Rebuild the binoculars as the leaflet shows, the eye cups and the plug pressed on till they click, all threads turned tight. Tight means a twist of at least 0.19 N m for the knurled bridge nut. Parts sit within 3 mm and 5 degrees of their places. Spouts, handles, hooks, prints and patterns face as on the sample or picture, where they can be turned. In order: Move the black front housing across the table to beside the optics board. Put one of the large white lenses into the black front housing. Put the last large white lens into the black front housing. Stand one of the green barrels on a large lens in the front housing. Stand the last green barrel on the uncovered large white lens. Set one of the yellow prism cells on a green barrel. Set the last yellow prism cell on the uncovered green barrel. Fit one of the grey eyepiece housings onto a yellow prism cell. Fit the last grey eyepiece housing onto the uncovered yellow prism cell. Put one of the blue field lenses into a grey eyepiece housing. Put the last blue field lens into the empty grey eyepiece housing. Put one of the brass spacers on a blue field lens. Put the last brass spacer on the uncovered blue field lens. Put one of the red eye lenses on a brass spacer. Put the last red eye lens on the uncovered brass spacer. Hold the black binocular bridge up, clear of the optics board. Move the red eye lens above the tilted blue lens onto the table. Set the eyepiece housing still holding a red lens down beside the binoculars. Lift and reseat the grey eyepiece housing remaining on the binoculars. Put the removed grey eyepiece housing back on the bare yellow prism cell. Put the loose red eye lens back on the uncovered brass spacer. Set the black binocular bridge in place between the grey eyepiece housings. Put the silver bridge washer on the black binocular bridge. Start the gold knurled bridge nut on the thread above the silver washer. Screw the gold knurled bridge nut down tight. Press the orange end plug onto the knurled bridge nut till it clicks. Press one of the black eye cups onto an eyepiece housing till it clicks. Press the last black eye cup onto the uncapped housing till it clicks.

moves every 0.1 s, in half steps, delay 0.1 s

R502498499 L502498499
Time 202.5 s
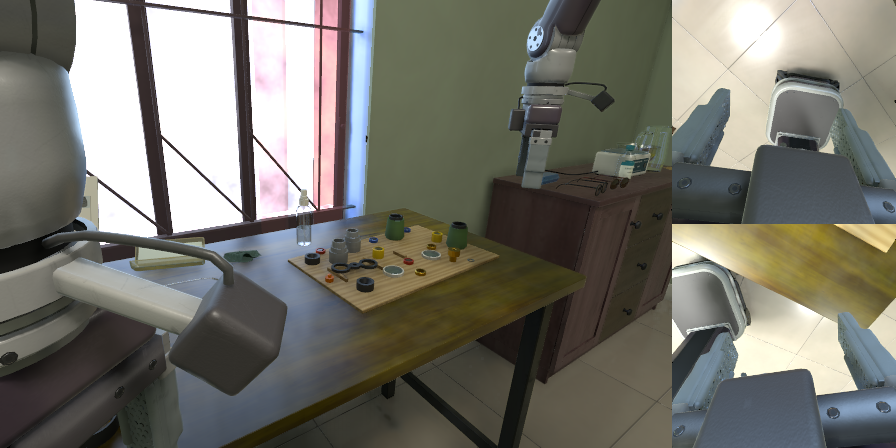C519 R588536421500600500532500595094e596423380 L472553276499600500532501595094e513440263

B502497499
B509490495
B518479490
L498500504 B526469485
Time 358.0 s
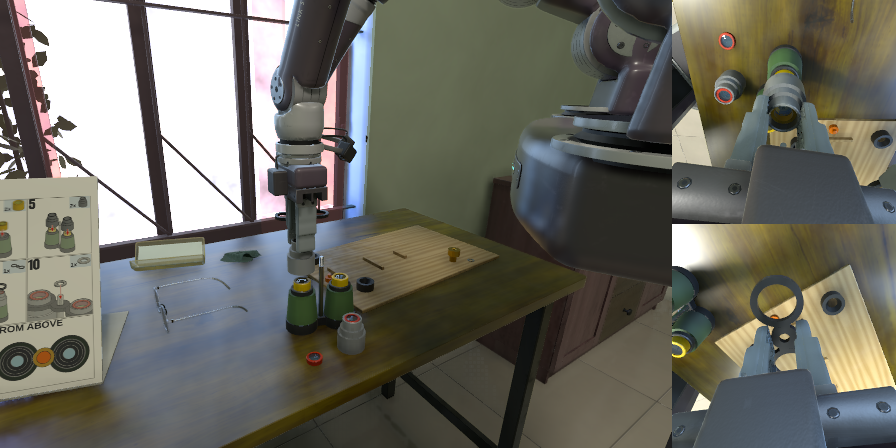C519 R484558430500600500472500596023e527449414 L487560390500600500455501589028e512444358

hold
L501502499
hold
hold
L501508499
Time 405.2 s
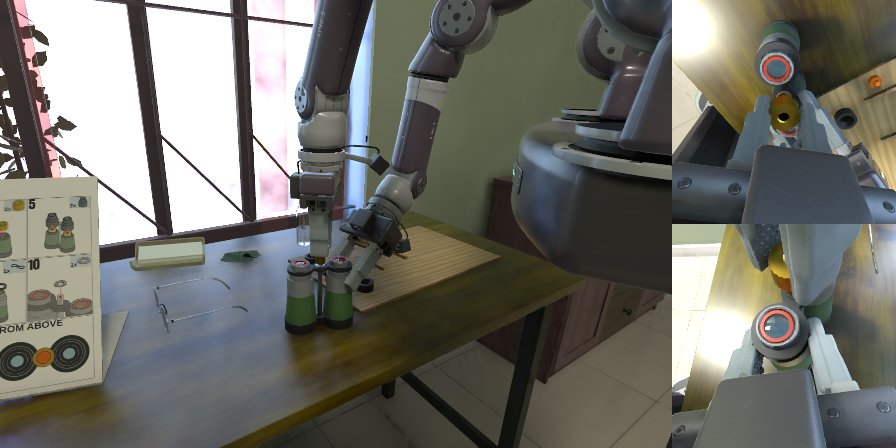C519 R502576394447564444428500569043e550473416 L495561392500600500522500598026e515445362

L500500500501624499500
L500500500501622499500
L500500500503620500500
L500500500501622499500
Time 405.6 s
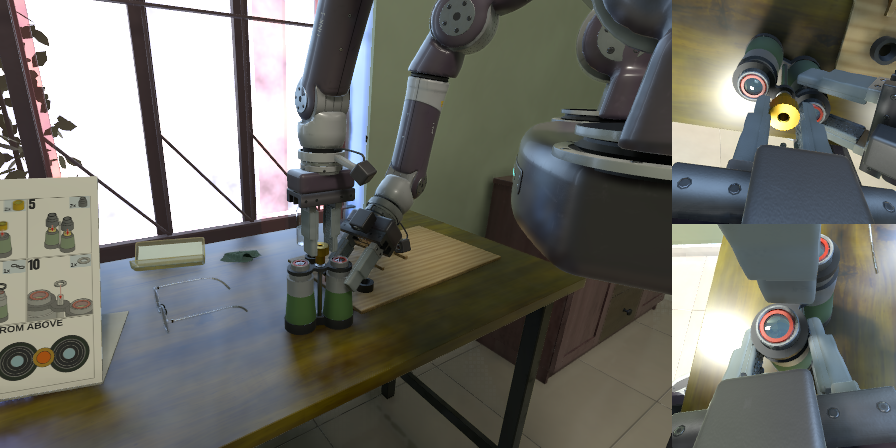C519 R502576394447564445428500569043e550473416 L494561392500600499589501545026e515445362

L501500501501622499500
L503500500501622499500
L503500500501622499500
L503500500501622499500
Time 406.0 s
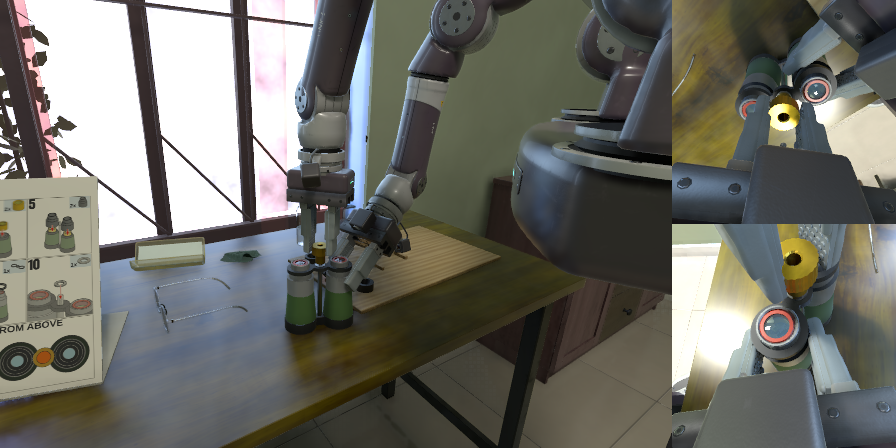C519 R502576394447564445428500569043e550473416 L494561392499600500592501460026e515445362

L503500500501622499500
L504500498501622499500
L503500497501622499500
L503500497500622500500
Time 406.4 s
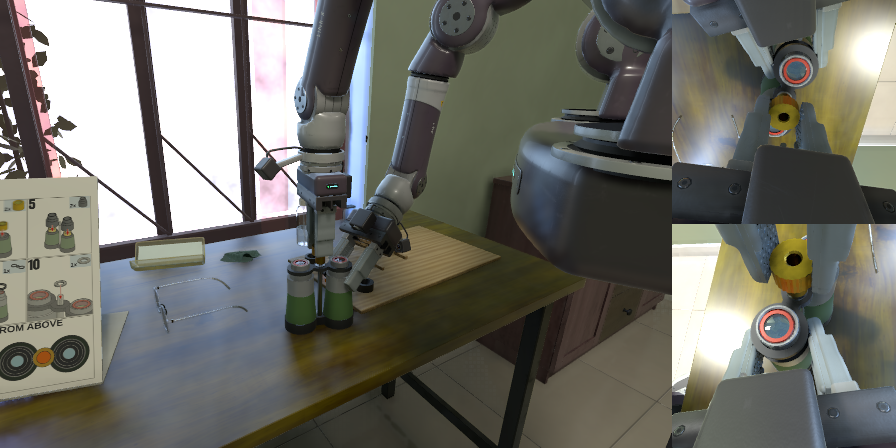C519 R502576394447564445428500569043e550473416 L494561392499600500527500404026e515445361

L503500497500618500500
L503500497501600499500
L503500497500576500500
L503500497500542500500
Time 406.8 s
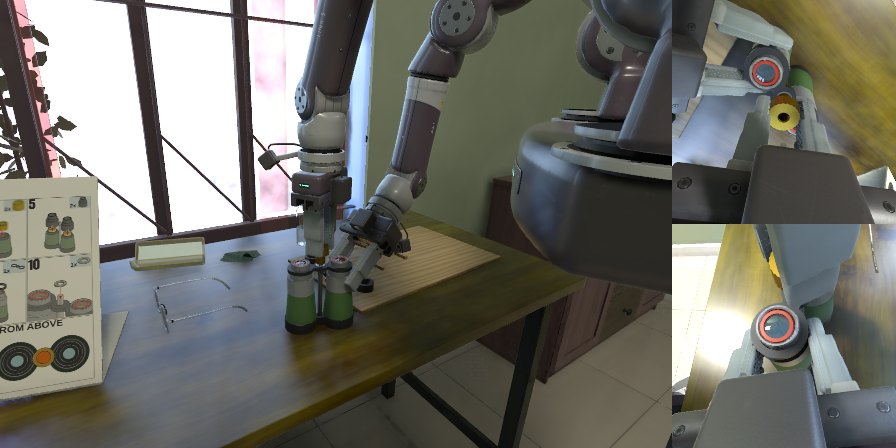C519 R502576394447564444428500569043e550473416 L494561392500600500448500414026e515445361

hold
hold
hold
L503500497500500500515
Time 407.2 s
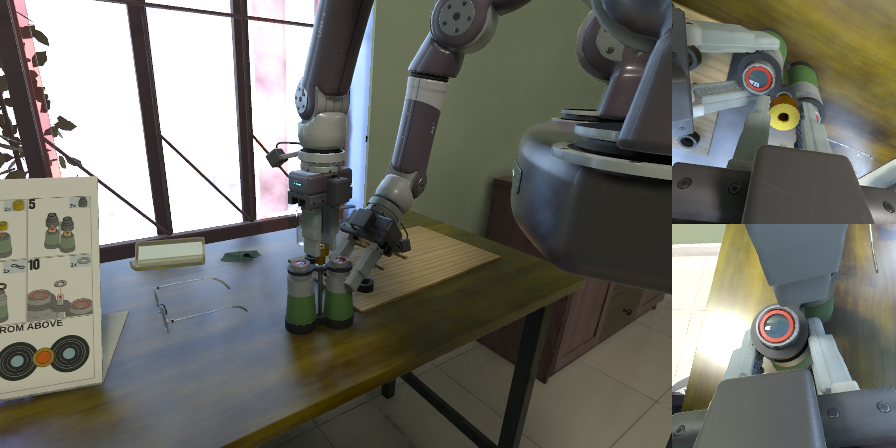C519 R502576394447564444428500569043e550473416 L494561392499600500433500425026e515445361

hold
hold
hold
L500498497501486499500
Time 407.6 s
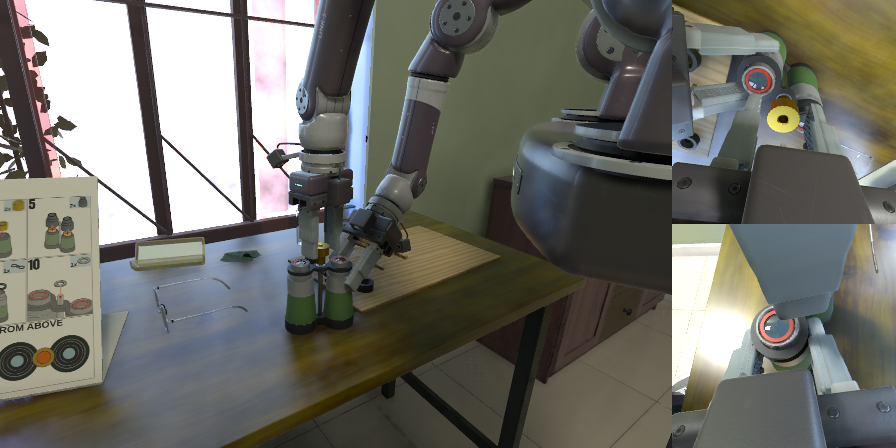C519 R502576394447564444428500569043e550473416 L495562392499600500433500426041e515445361

L500498497500460500500
L501498499500428500500
L500498500500400500500
L501498499500384500500
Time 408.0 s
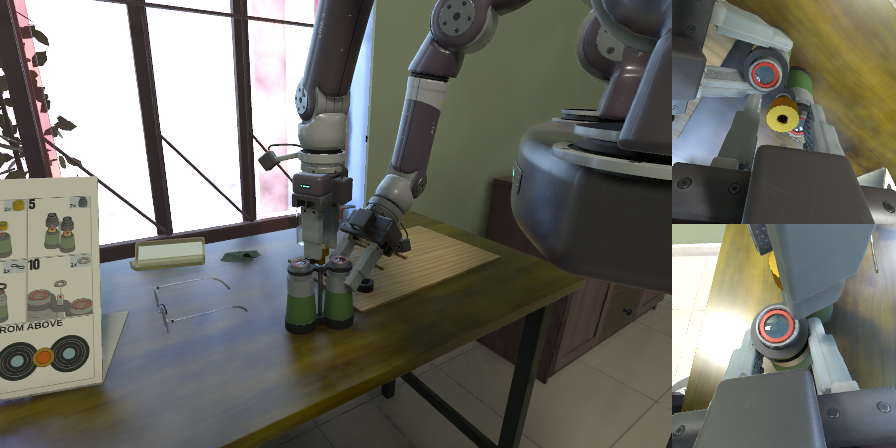C519 R502576394447564444428500569043e550473416 L495562392500600500464500407041e515445361

L500498497500380500500
L501498499500378500500
L501498499499378499500
L501498499499378499500
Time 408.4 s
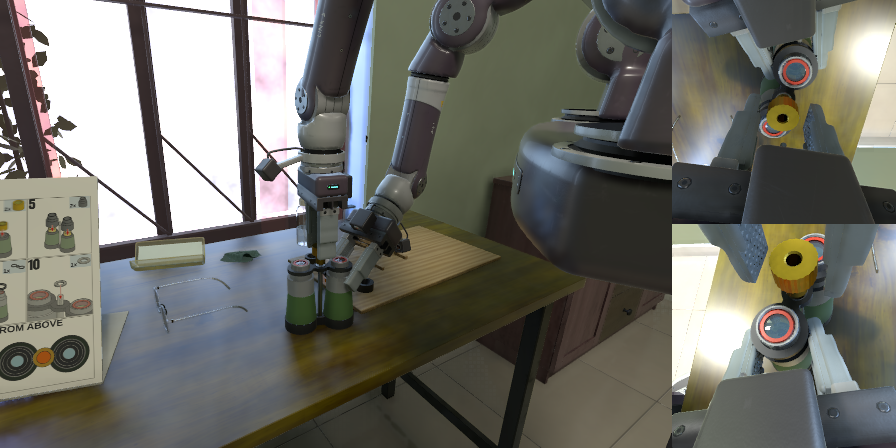C519 R502576394447564444428500569043e550473416 L495562392500600500548500412041e515445361

L500500497499378501500
L500500497499380501500
L501498499500378500500
L501498499500378500500
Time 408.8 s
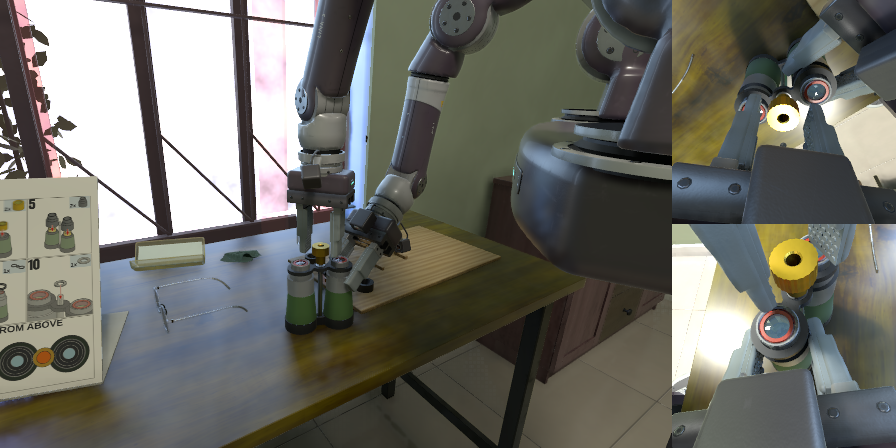C519 R502576394447564444428500569043e550473416 L495562392500600500598500481041e515445361

L501498499500378500500
L501498499500378500500
L500498500500378500500
L501498499500378500500
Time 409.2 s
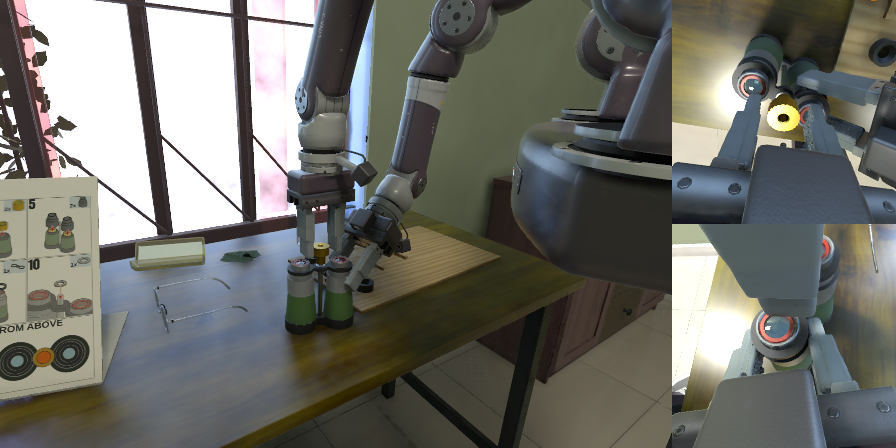C519 R502576394447564444428500569043e550473416 L495562392500600500577500564041e515445361

L500498497500378500500
L500498497500378500500
L501500499500378500500
L501500499500378500500
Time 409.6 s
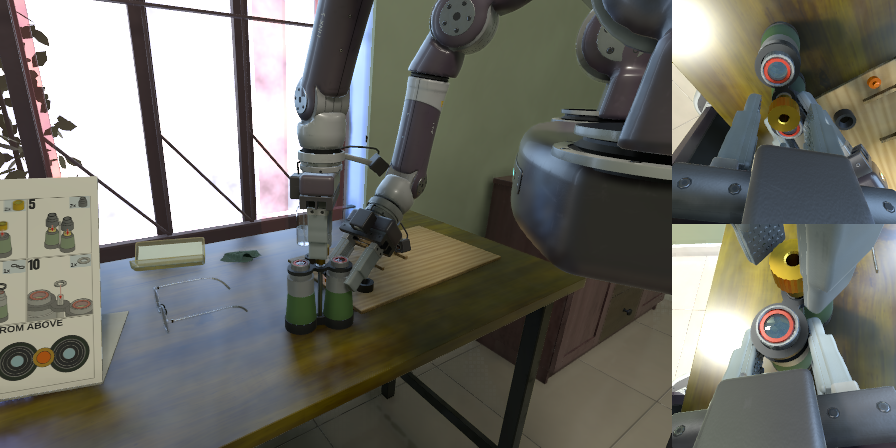C519 R502576394447564444428500569043e550473416 L494562392500600500500500600041e515445361

L501498499500378500500
L501498499500378500500
L501498499500378500500
L500498497500380500500
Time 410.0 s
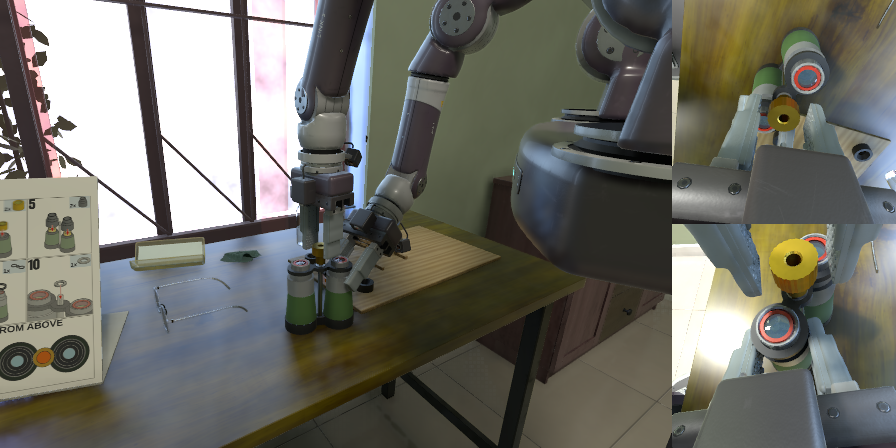C519 R502576394447564444428500569043e550473416 L495562392500600500423500563041e515445361

L500498497499378501500
L501500499499390501500
L501500499500412500500
L501498499500442500460
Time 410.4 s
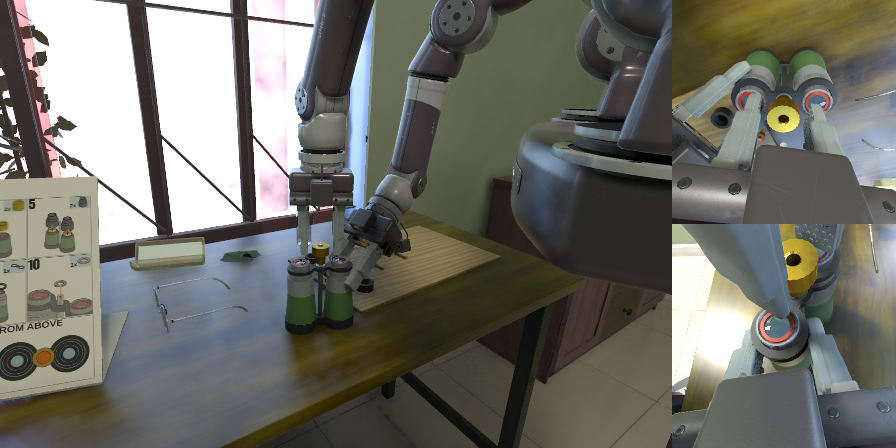C519 R502576394447564444428500569043e550473416 L495562392500600500401500487041e515445361

L501498499500472500500
hold
hold
L501498499500516500500
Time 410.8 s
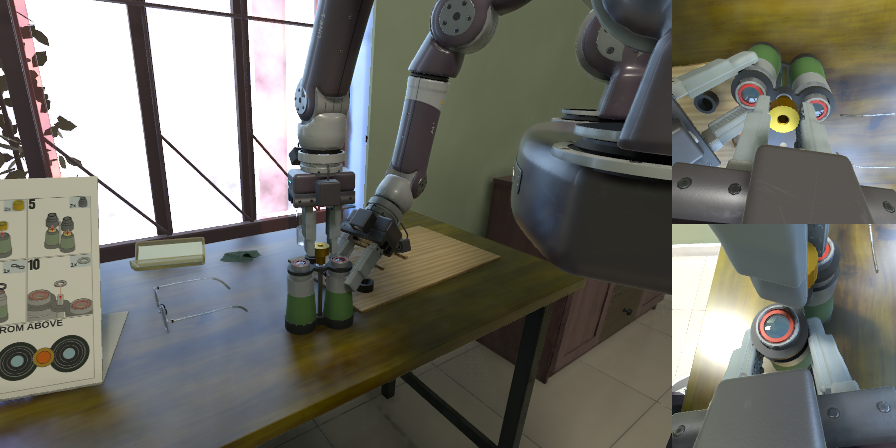C519 R502576394447564444428500569043e550473416 L495562392500600500405500468026e515445361

L501498499500540500500
L501498499500572500500
L501498499501600499500
L501498499501616499500
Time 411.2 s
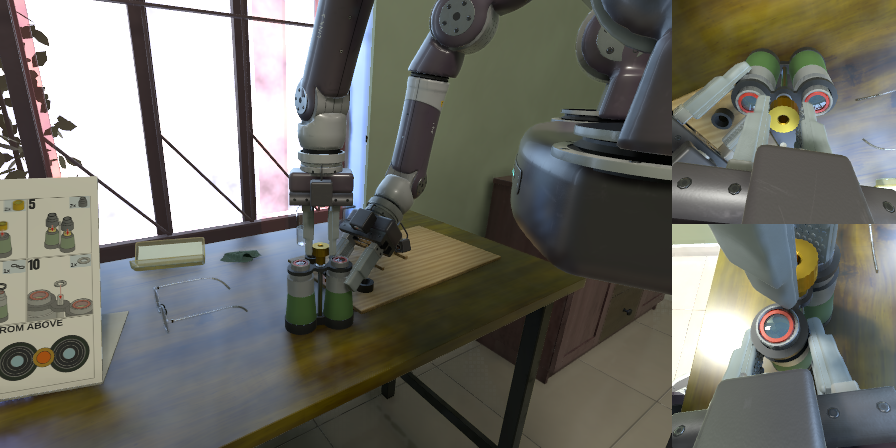C519 R502576394447564444428500569043e550473416 L494562392500600500400500505026e515445361

L501498499501620499500
L501498499501622499500
L501498499501622499500
L501498499501622499500
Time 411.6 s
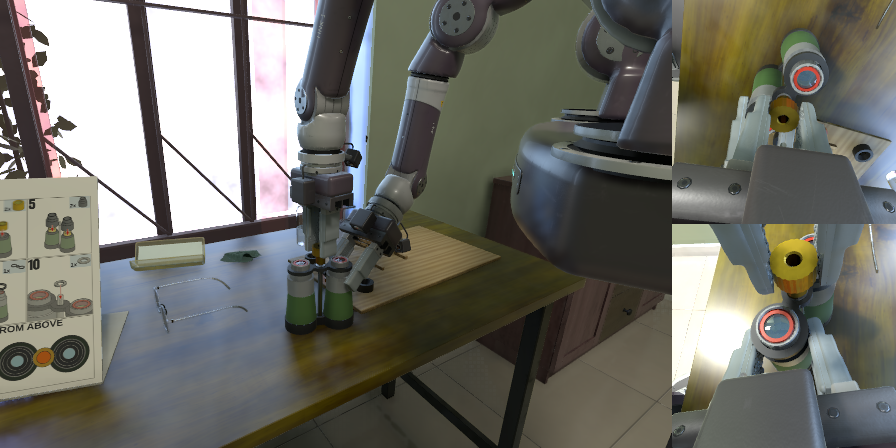C519 R502576394447564444428500569043e550473416 L494562392500600500439500579026e515445361

L501498499501622499500
L501498499500624500500
L503498497500620500500
L503498497501622499500
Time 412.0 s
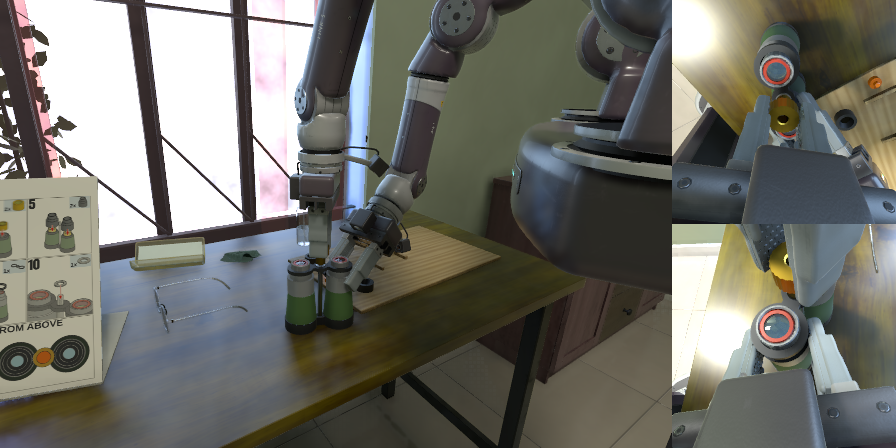C519 R502576394447564444428500569043e550473416 L494562392500600500522500598026e515446361

L503498497501624499500
L501498499501624499500
L501498499501620499500
L503498497501622499500
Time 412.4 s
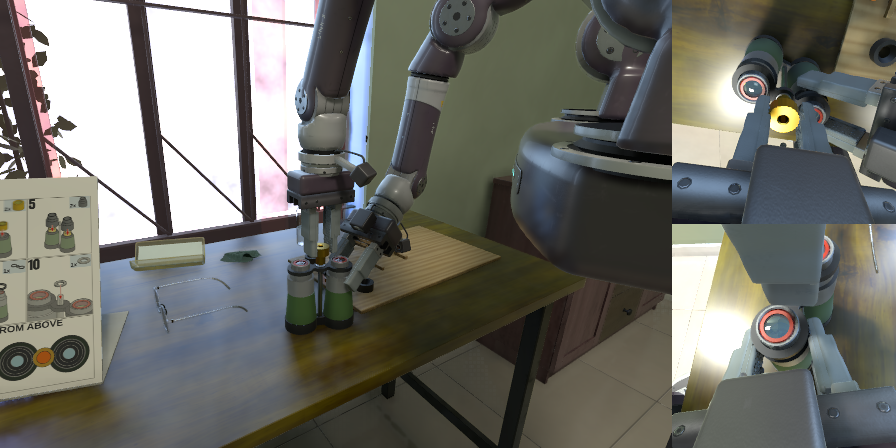C519 R502576394447564444428500569043e550473416 L494562392500600500589500545026e515446361

L501498496501622499500
L501498496501622499500
L500498497500620500500
L500498497500622500500
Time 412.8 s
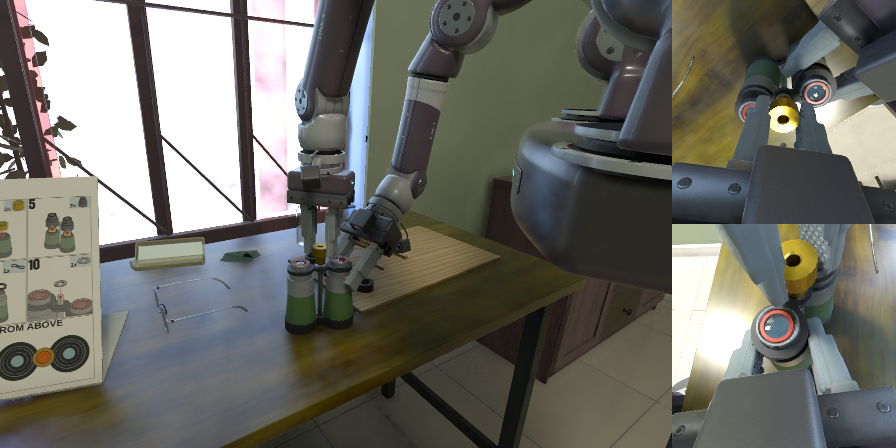C519 R502576394447564444428500569043e550473416 L495562392500600500591500459026e515446361

L500498497500622500500
L500498497500624500500
L501498499500622500500
L501498499500622500500
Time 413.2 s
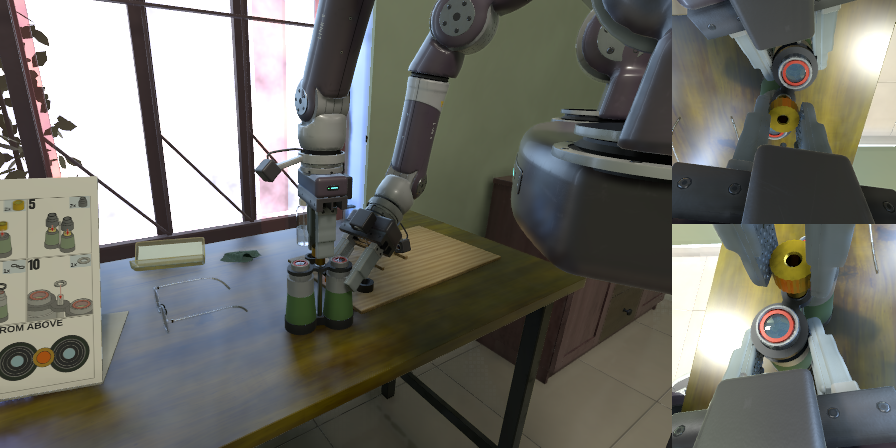C519 R502576394447564444428500569043e550473416 L495562392500600500528500404026e515446361

L501498499500622500500
L501498499501610499500
L501498499501590499500
L500498500500560500500
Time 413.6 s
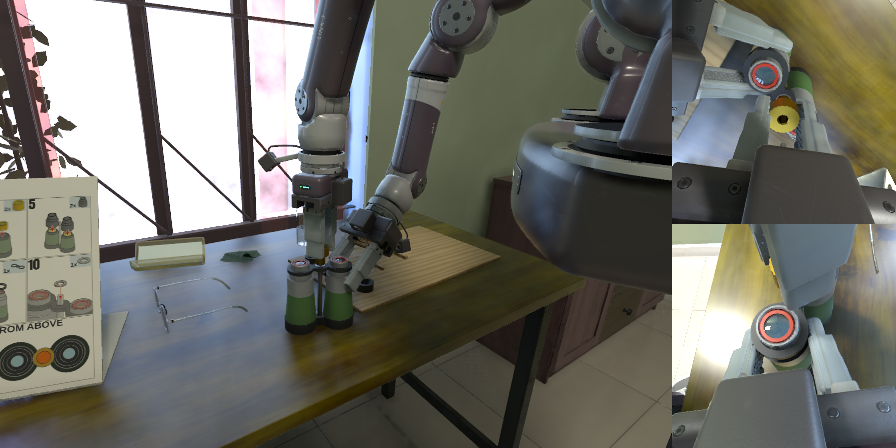C519 R502576394447564444428500569043e550473416 L495562392500600500449500414026e515446361

hold
hold
hold
L501498499501500499515
hold
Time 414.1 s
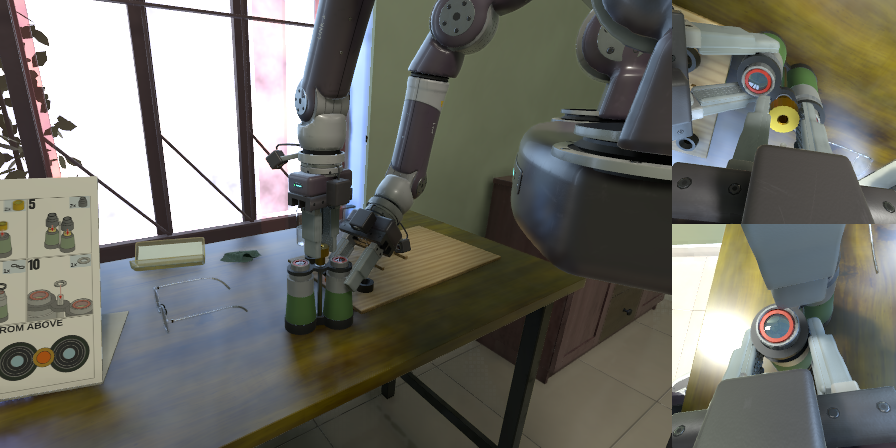C519 R502576394447564444428500569043e550473416 L494562392500600500434500425026e515446361

hold
hold
L501498499501486501500
L501498499499460501500
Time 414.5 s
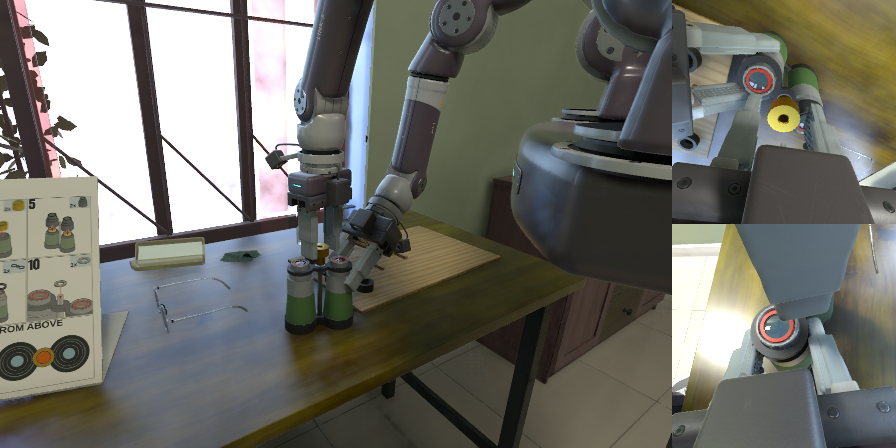C519 R502576394447564444428500569043e550473416 L495562392500600500433500425041e515446361

L500498497499430501500
L501500499500402500500
L501500499500386500500
L501498499500378500500
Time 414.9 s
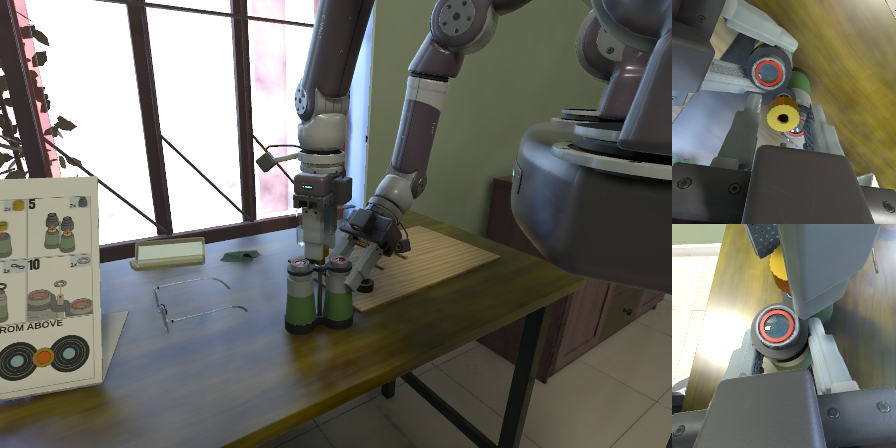C519 R502576394447564444428500569043e550473416 L494562392500600500474500403041e515446361

L501498499500378500500
L501498499500378500500
L500498497499378501500
L500498497497378500500
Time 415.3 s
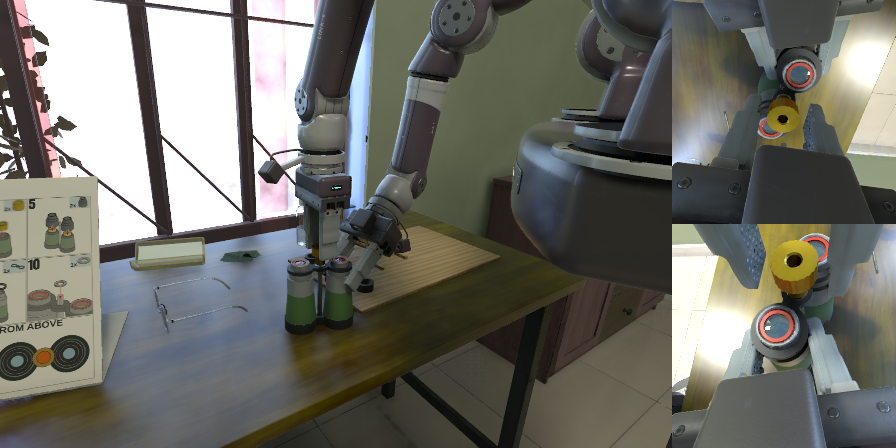C519 R502576394447564444428500569043e550473416 L495562392500600501558500418041e515446361

L501498499500378500500
L501500499500378500500
L501500499500378500500
L501498499500378500500
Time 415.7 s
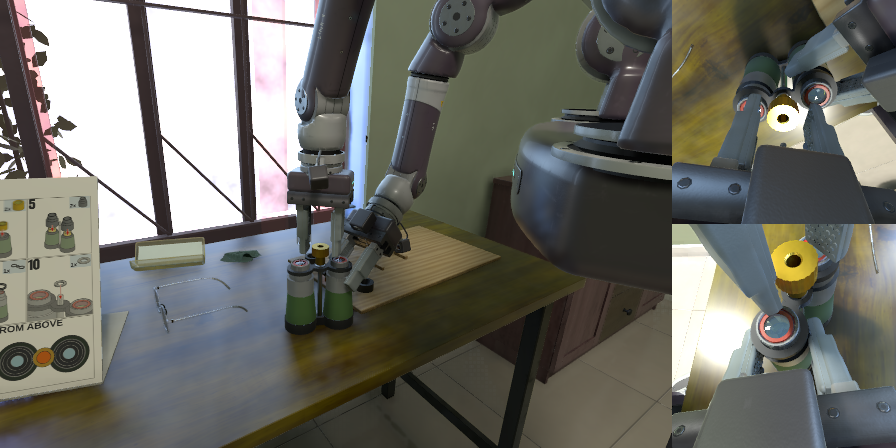C519 R502576394447564444428500569043e550473416 L494562392500600500600500492041e515446361

L501498499500380500500
L501498499500378500500
L501498499500378500500
L501498499500378500500
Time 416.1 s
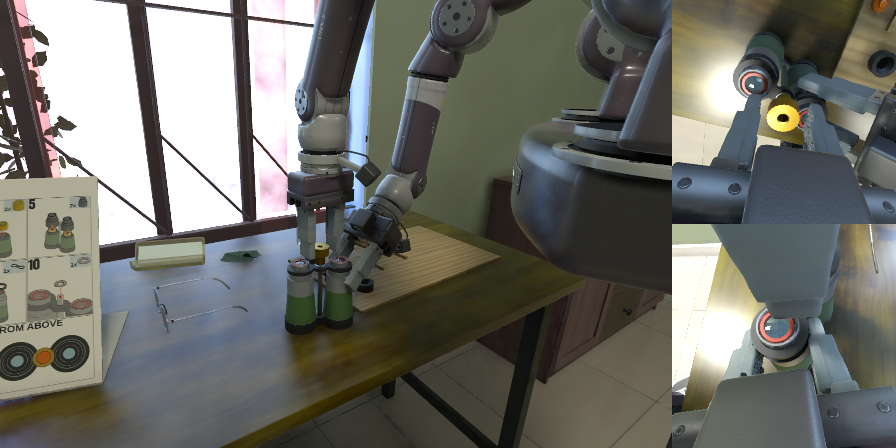C519 R502576394447564444428500569043e550473416 L494562392500600500569500572041e515446361

L501498499500376500500
L501498499500378500500
L501498499500378500500
L501498499500378500500
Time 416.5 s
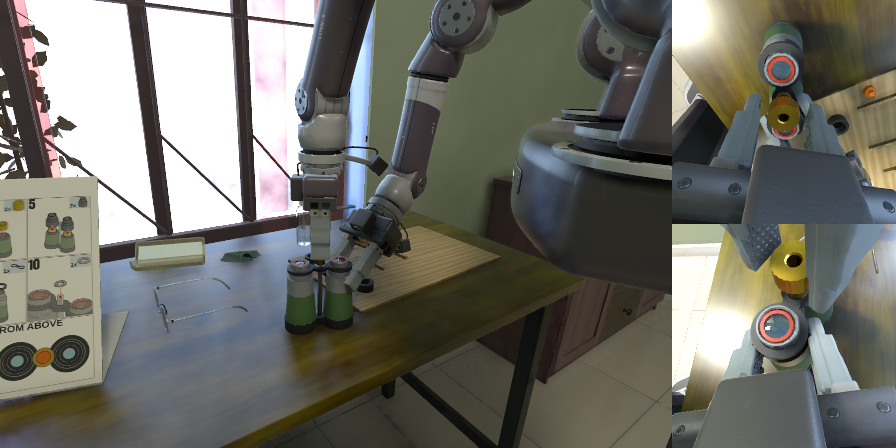C519 R502576394447564444428500569043e550473416 L495562392500600500489500599041e515446361

L500498497500378500500
L500500497500378500500
L501500499500378500500
L501498499499378501500
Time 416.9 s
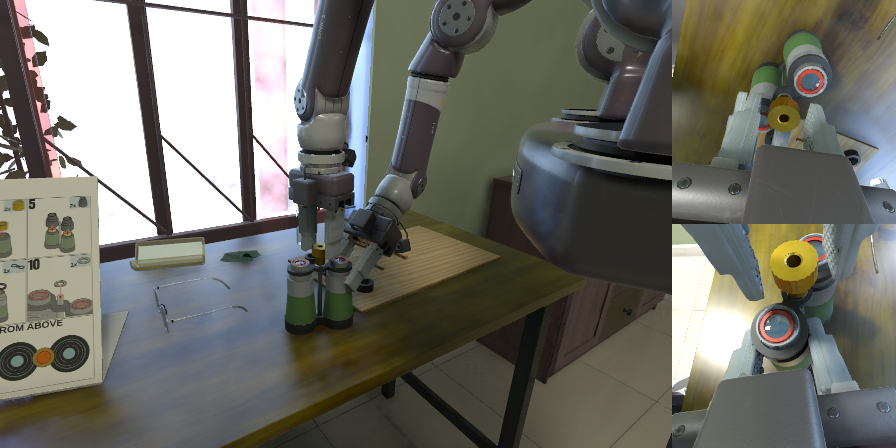C519 R502576394447564444428500569043e550473416 L494562392500600500416500555041e515446361

L501498499499390501500
L500498500500410500500
L501498499500440500460
L501498499500472500500
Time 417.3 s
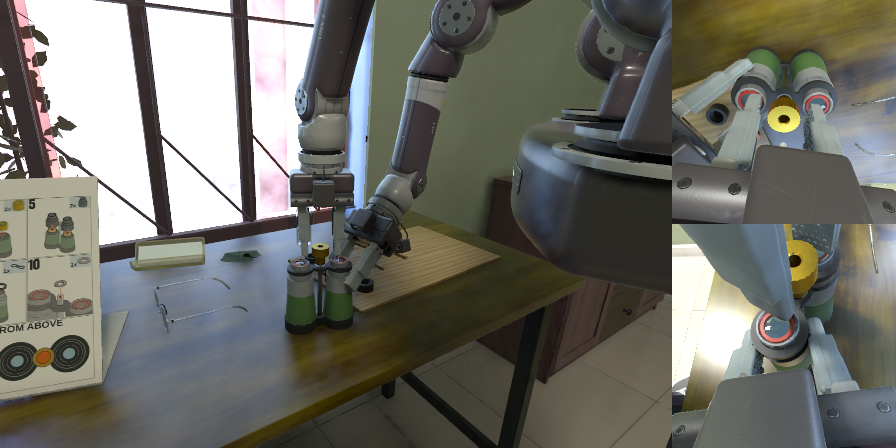C519 R502576394447564444428500569043e550473416 L494562392500600500402500481041e515446361

hold
hold
L501500499500516500500
L501500499500540500500
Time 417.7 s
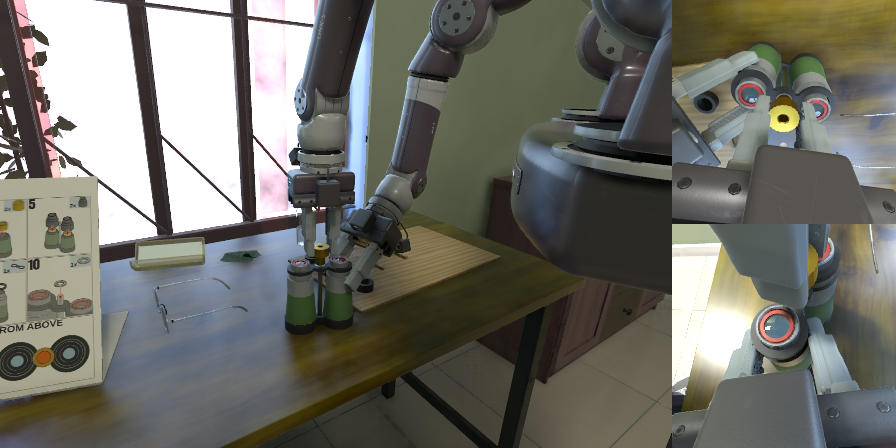C519 R502576394447564444428500569043e550473416 L494562392500600500405500469026e515446361

L501500499500572500500
L501500499500600500500
L501500499501616499500
L501500499501620499500
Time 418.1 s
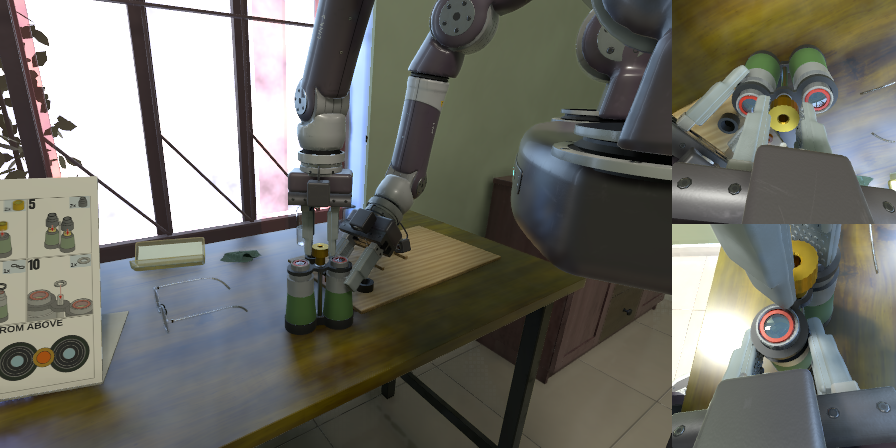C519 R502576394447564444428500569043e550473416 L494562392500600500401500516026e515446361

L501500499501622499500
L501500499501622499500
L501500499501622499500
L501500499500620500500
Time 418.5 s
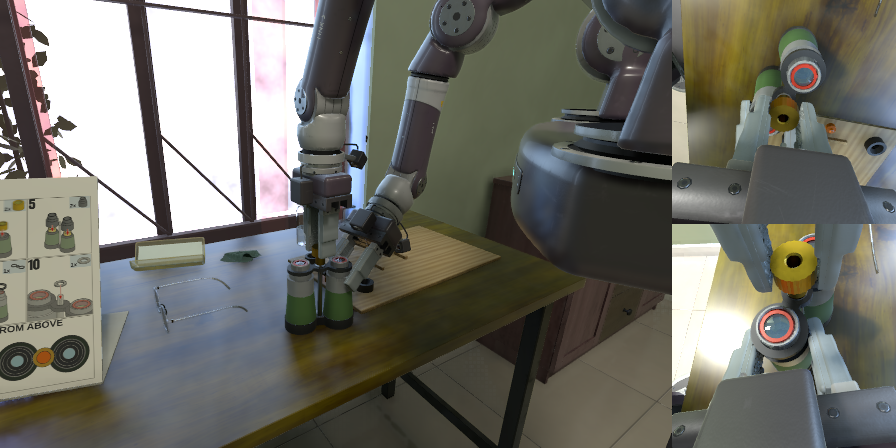C519 R502576394447564444428500569043e550473416 L494562392500600500449500586026e515446361

L501500499500622500500
L501500499501622499500
L501500499501620499500
L501500499501620499500
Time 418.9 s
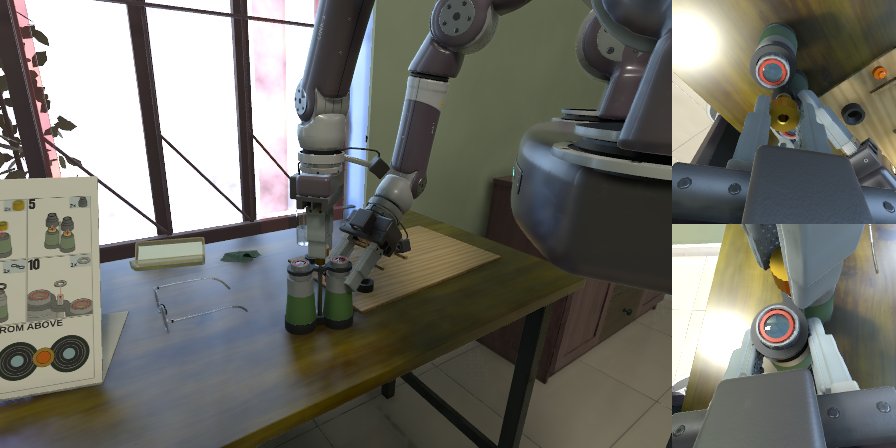C519 R502576394447564444428500569043e550473416 L494562392500600500533500594026e515446361

L501500499503622500500
L501500499501622499500
L501500499501622499500
L501500499501622499500
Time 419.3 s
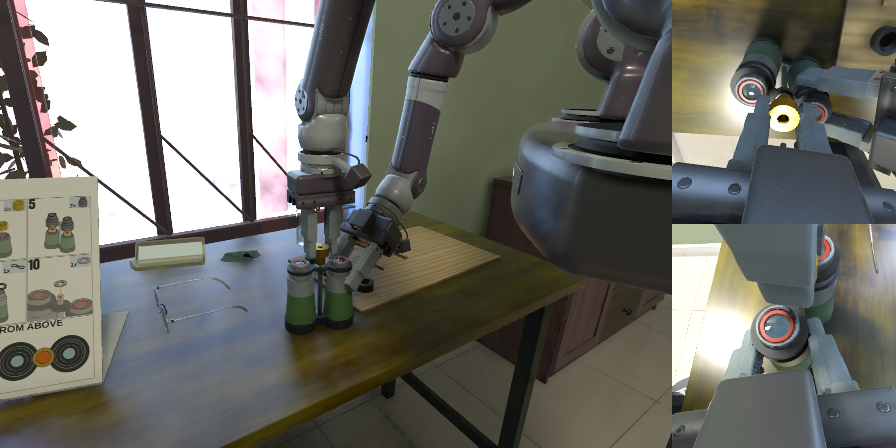C519 R502576394447564444428500569043e550473416 L494562392500600500594500535026e516446361

L501500499501622499500
L501500499501622499500
L501500499500622500500
L501500499500620500500
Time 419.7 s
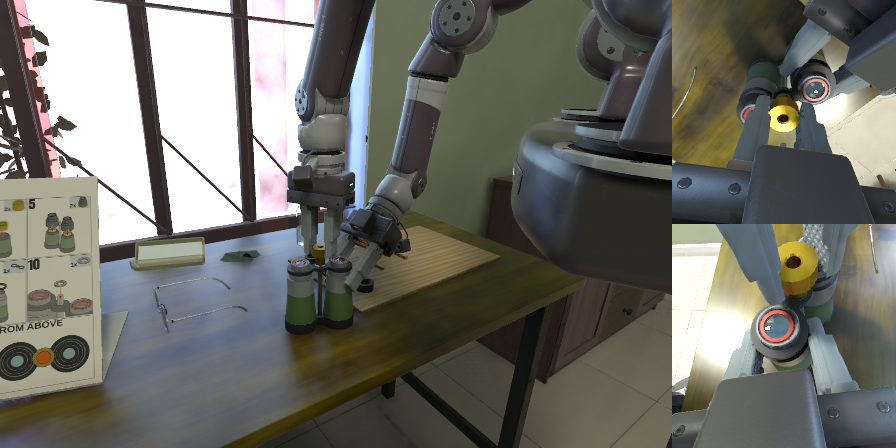C519 R502576394447564444428500569043e550473416 L494562392500600500586500450026e516446361

L501500499500622500500
L501500499500622500500
L501500499500622500500
L501500499501622499500
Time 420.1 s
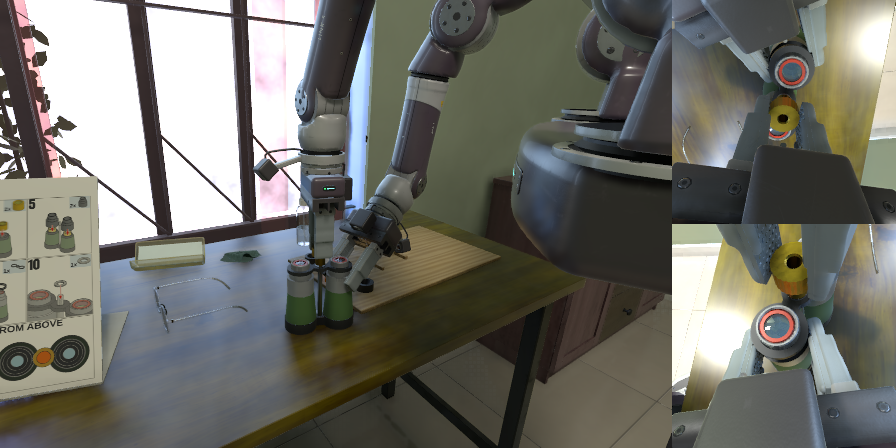C519 R502576394447564444428500569043e550473416 L494562392500600500516500401026e516446361

L501500499501608499500
L501500499500588500500
L501500499500558500500
L501500499501528499500
